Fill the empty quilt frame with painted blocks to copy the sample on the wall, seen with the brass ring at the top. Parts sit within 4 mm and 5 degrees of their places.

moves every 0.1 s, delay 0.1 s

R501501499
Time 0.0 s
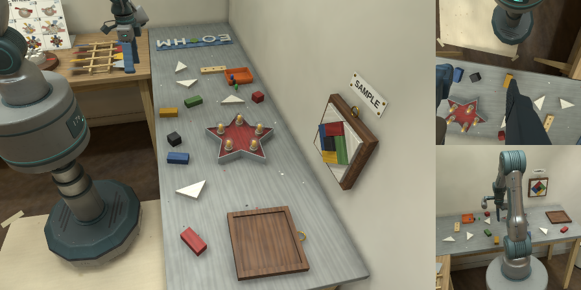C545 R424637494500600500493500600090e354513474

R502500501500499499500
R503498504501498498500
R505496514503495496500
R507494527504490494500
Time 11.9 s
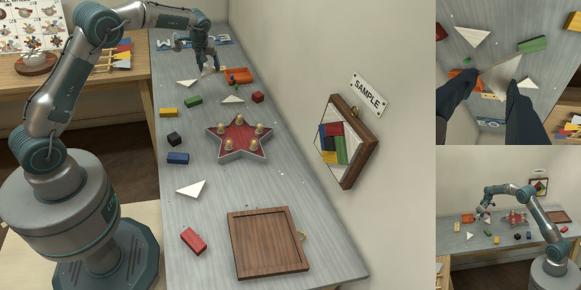C545 R485668536502594534400500507057e418583448

hold
R500498496500501499500
R501496491499503497500
R505492478498507496500
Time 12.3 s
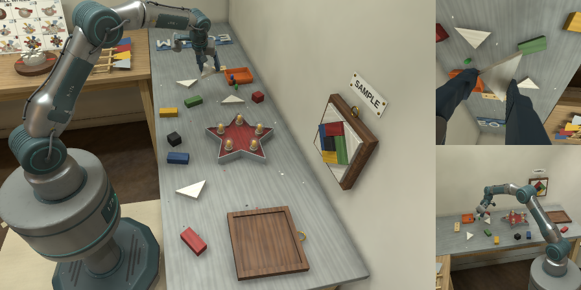C545 R485667535503594534400500508057e418583448

R508491464497511495500
R512490449497516495500
R514492438497520495500
R517494431498522495500
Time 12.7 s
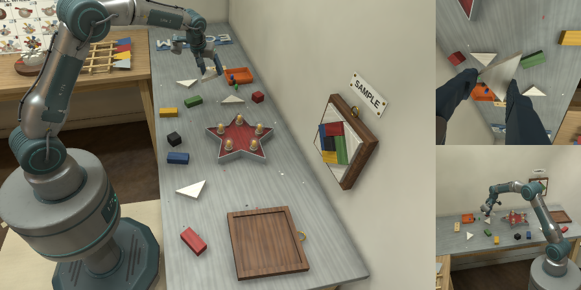C545 R489664519515595529404508526057e413575441

R517497429498522496500
R516499429499522497500
R516500429500522499500
R516500429501521500500
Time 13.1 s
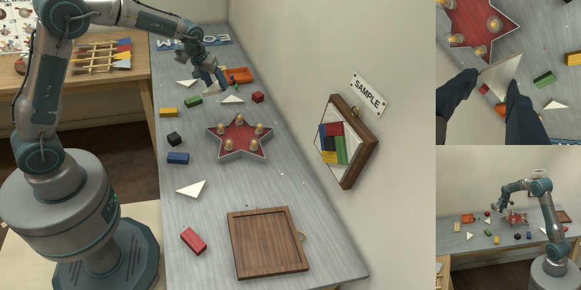C545 R497663490528594521417512555057e408566427

R516500429502521501500
R515500429502522502500
R515501429501522502500
R516501429501522501500
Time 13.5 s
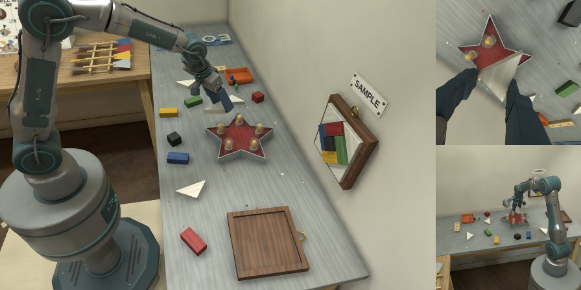C545 R503662461531594515437508577057e405562416

R516501429502521501500
R516500428502521501500
R516500428501522501500
R516502429501522500500
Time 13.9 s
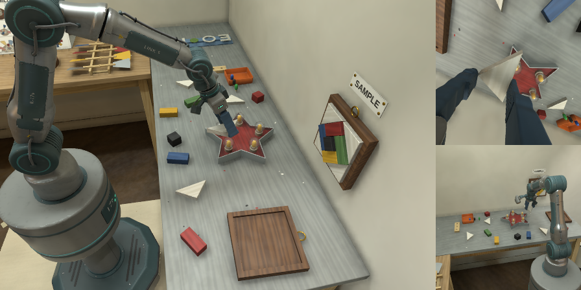C545 R510663432533594509463504593057e405561407

R516504429502522500500
R516509429502521500500
R516516429502521499500
R516523430502522499500
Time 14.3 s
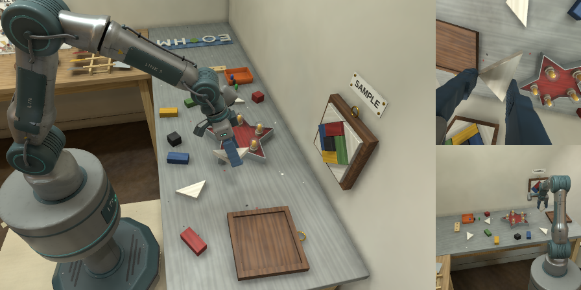C545 R517665403534594502493500600057e409562400

R516527430502522499500
R516530429501522500500
R515532429500522501500
R515532429499522501500
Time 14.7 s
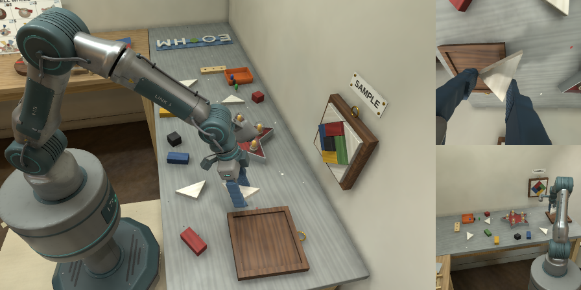C545 R524676374533594495524497597057e419567390

R515531430499521500500
R514527434498520499500
R513524441498518499500
R510519457497514499500
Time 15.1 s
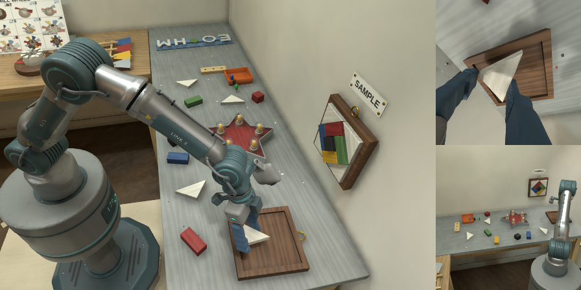C545 R530688346529595485551498586057e431577379

R506515471497509499500
R503509486497505499500
R501505495499502500500
R500502500
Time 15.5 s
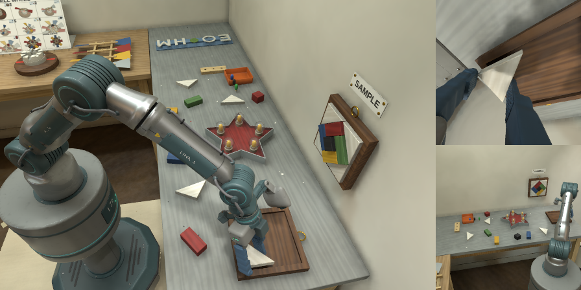C545 R532693335528594479561500579057e436584374

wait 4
R499500501
R498499502
R497499503
hold
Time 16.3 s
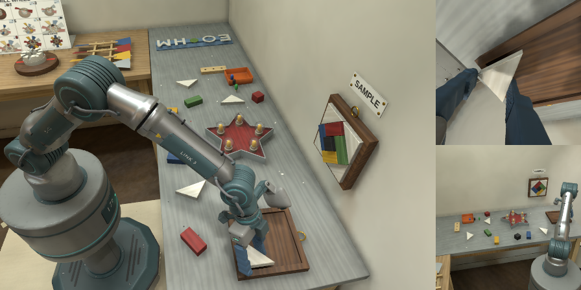C545 R532693335527594479561500579057e436584374

hold
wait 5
R499501500
R499502501
R500504501
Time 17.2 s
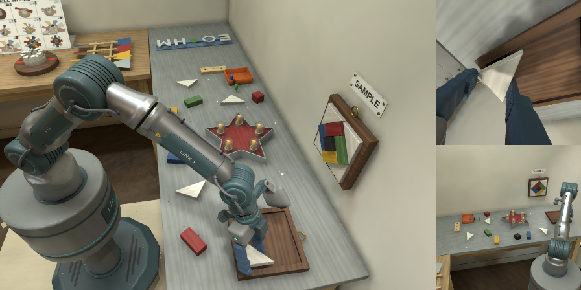C545 R532693335527594479561500579057e436584374

R500505502
R500505502
R500505502
R500505502
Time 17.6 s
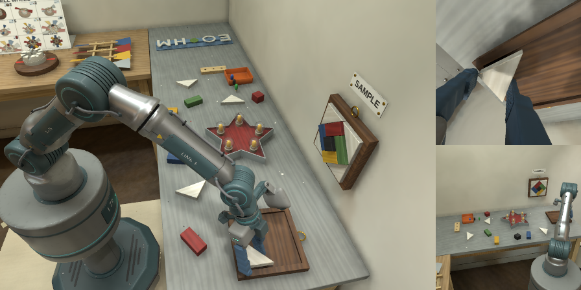C545 R532695336527594479561500579057e437585374

R500506502
R500505502
R500506501
R499505500
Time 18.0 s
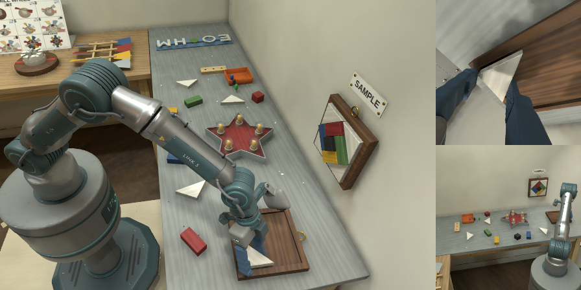C545 R532697336527594479561500580057e438586374

R498506499
R497505499
R497504499
R498502499
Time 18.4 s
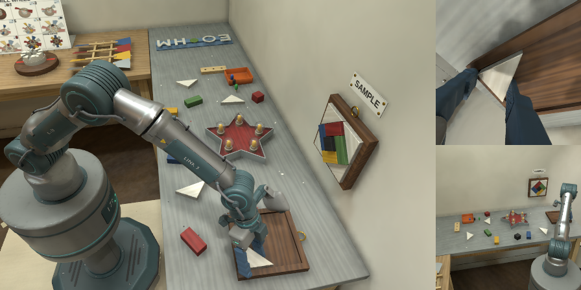C545 R532700336527594479561500580057e439587373

R498502500500501500504
R499501501
hold
hold
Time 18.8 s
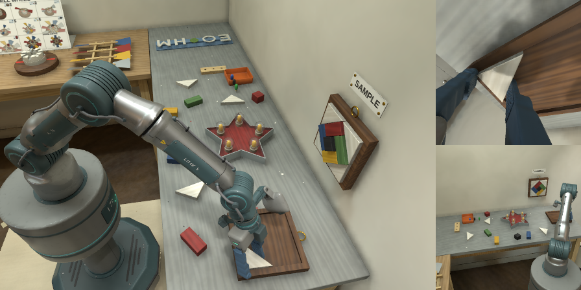C545 R532700335527594479561500579057e439587373

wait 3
R499501500500500500515
R499501500500500500509
hold
hold
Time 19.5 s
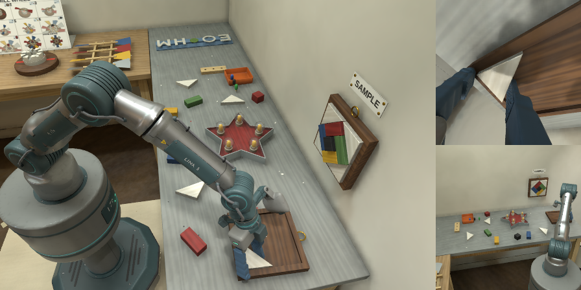C545 R532700335526594479561500579070e439587373

hold
hold
R500499501
R500498502
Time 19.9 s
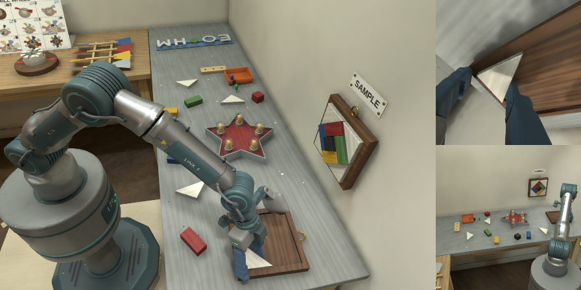C545 R532700335527594479561500579066e439587373

R500498503
R500499502
hold
hold
